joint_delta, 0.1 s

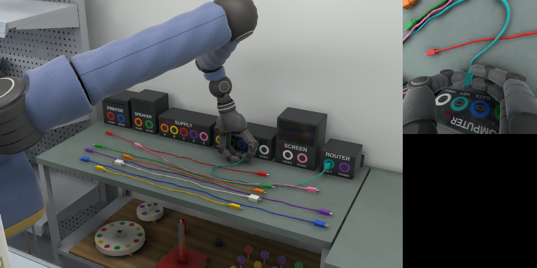R joints 109 23 -131 90 -73 7 59, 842 -282 10, 3 -34 -94, -4 94 -34, 8, tips 0 -19 159, 15 10 161, -15 13 160. Torso joints 675. Base. Camera -396 -1181 824, 68 60 -42, 65 -76 -2

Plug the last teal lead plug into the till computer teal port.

R499499499500499500500492t500522486i500485489m500483490 B500500500
